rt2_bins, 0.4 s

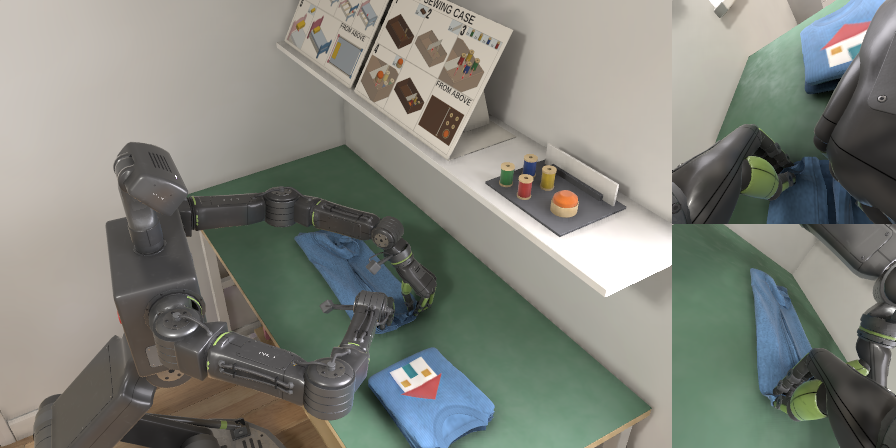R 488 -82 20, 6 10 -99, 43 89 11, 0, tips 13 38 125, 21 50 125, 4 50 126, -12 47 122, -28 49 109. L 612 -67 19, -6 8 -99, -63 77 10, 0, tips 15 -37 125, 21 -52 126, 3 -48 126, -12 -47 122, -27 -49 110. Base. Camera 74 -1245 1239, 23 78 -59, 95 -32 -6

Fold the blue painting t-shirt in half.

0 125 138 155 131 129 131 254 130 136 121 127 123 125 128 126 126 128 128 128 128 128 128 128 139 156 121 127 128 255 128 128 128 128 128 128 128 128 127 128 128 128 128 128 128 128 128 128
